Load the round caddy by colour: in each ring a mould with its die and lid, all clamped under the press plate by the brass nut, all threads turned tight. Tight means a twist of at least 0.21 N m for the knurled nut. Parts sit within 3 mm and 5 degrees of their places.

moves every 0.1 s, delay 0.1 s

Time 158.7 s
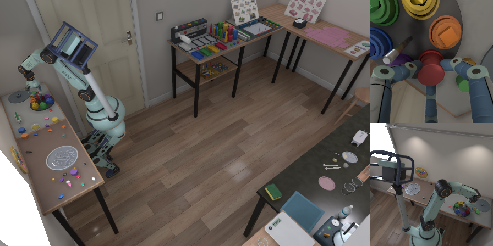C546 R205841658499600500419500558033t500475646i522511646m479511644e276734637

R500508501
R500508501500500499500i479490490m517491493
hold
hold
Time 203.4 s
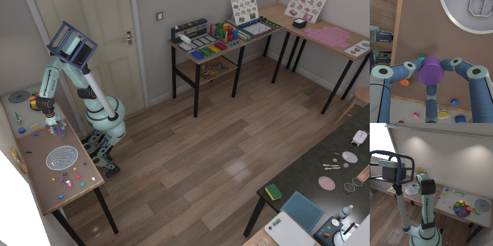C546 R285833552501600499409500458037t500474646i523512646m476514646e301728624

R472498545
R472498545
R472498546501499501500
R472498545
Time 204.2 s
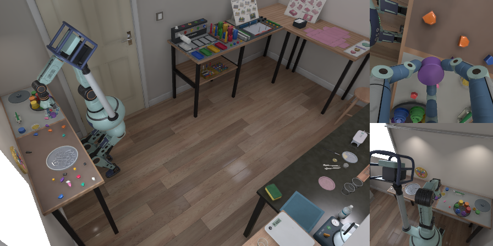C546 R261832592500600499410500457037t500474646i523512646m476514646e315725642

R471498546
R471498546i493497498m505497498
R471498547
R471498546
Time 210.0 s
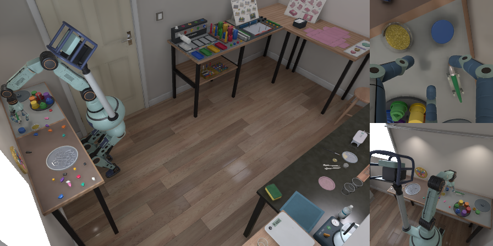C546 R208836579497600499404498528063t500461647i534520647m465520647e279737617

R496515476
R498513487
R499510495
R499506499
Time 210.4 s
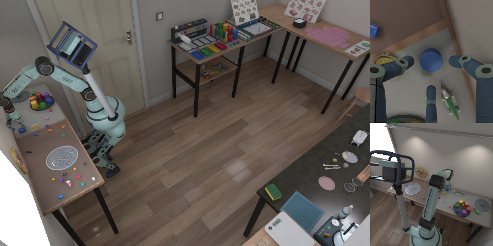C546 R206842568497600498405498531063t500461647i534520647m465520647e273742611

hold
hold
hold
R500506500t500505500i495497500m505497500
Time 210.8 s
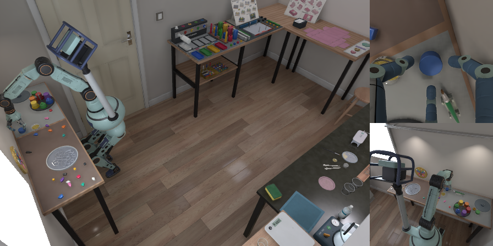C546 R206844568497600498405498531063t500461647i534519647m465520647e273742611

R500511499
R500515499t500505500i495497500
R500515500t500505500i495497500m505497500
R500510501t500505500i495497500m505497500
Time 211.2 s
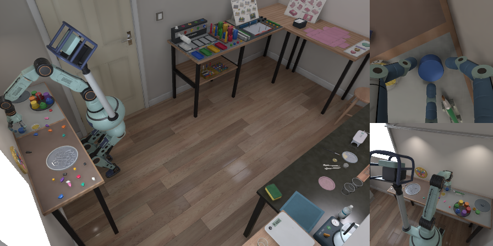C546 R206849567497600498405498531052t500466647i529516647m470517647e271743610

R500504500t500505500i495497500m505497500
R500501500t500505500i495497500m505497500
Rt500505500i495497500m505497500
Rt500501500i498499500m501500500
Rt500504498i494497497m505497498
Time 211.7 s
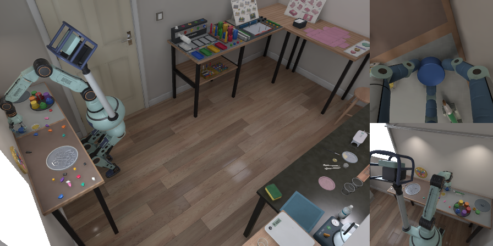C546 R206850567497600498405498531040t500472647i524514648m475514647e270744609

Rt500506497i492495496m508496496
hold
R500499500m507496497
R500491501
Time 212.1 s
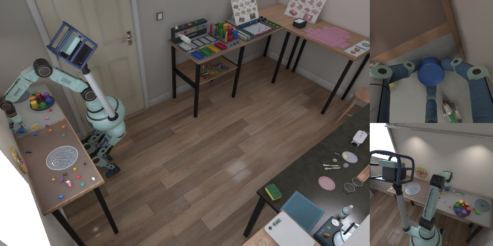C546 R206851567497600498405498531038t500473646i523513647m476514646e270744609

R501482503500501500500t500503499i495498498m504498499
R504476513500502500500
R507474525500503500500
R510479536500504500500m505497498
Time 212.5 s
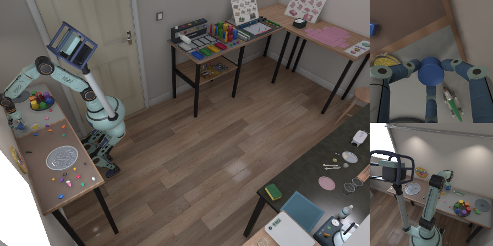C546 R207843571497600498406498533038t500473646i523513646m476514646e273741612

R512486544500505500500
R514491547501505499500
R514492549501505499500t500504499i494497498m506497498
R514493550501505500500t500505499i494496498m507496498
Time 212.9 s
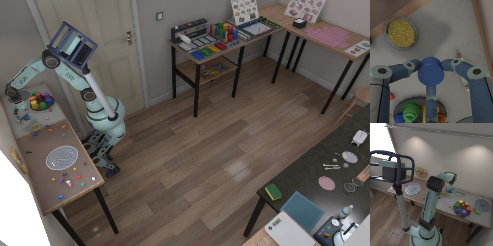C546 R212837590497600498408498540038t500473646i522513646m476514646e283734621

R514494548501504500500
R514494549501504500500i493496498
R513494549501505499500i493497498
R513493549501505499500
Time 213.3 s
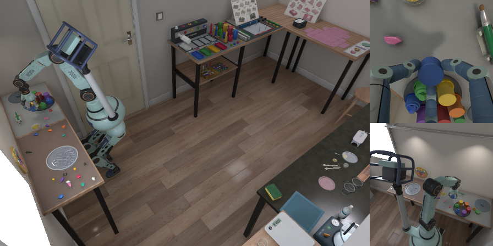C546 R218834612496600498411498546037t500473646i522512646m476513646e293729628

R513493548501504500500
R514494548501504500500
R514495548501505500500
R511498543501504499500
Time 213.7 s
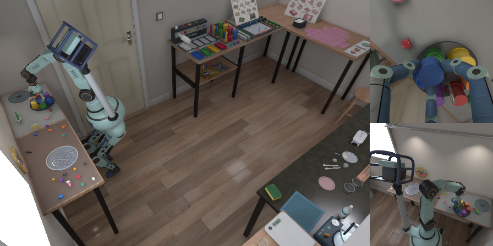C546 R225831633496600498414498552037t500473646i522513646m476513646e302727630

R509502535501503499500
R506507523
R503510513501502500500t500504499i495497498m506497498
R501509506t500503499i496498499m505497498
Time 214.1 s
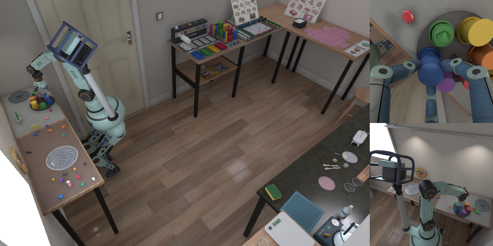C546 R228833646497600498417498555037t500473646i522513646m476513646e304727630

hold
R500501500500500500500
hold
hold
hold
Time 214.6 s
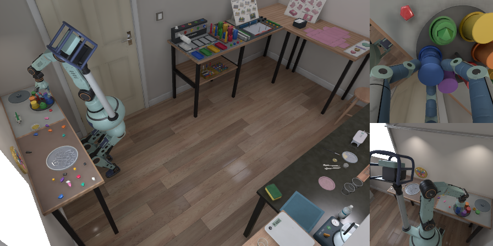C546 R229835646497600499417498556038t500473647i523513647m476513646e302727630

R500505500t500507498i491496497m508495497
R500511501t500511496i486493494m513492494
R499512501m514492494
R500510500t500511496i486492494
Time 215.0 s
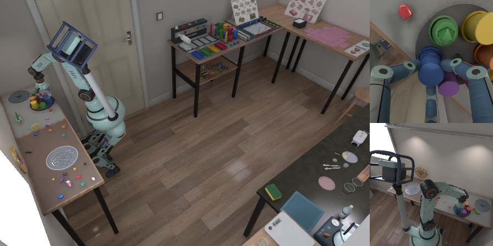C546 R228837647497600499417498556036t500474646i522513646m476513646e301727630

R500508500m514492494
R500507500
R500507500
R500509500t500512495i485491493m516491493
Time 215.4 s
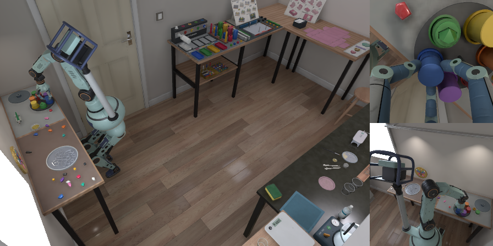C546 R228840647497600499417498556036t500474646i521513646m477513646e299727631

R500510500t500514495i483490492m518490492
R500508500t500516494i481488490m520489491
R500506500
hold
hold
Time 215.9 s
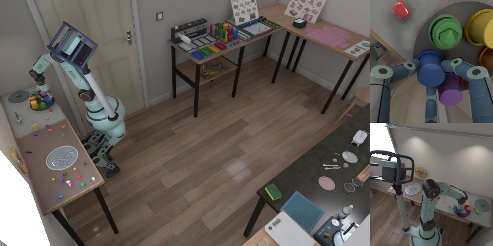C546 R228842647497600499417498556037t500473646i522514646m477513646e297728631

R500504500t500508497i490493496m510494496
R500503500t500501500i499500500m501500500
R500501500t500498500i501501500m498501500
R500500500t500496500i503502500m497502500
R500499500t500490500i510505500m491505500
R500496500t500488500i513506500m490506500
R500489501t500492500i509504500m493504500
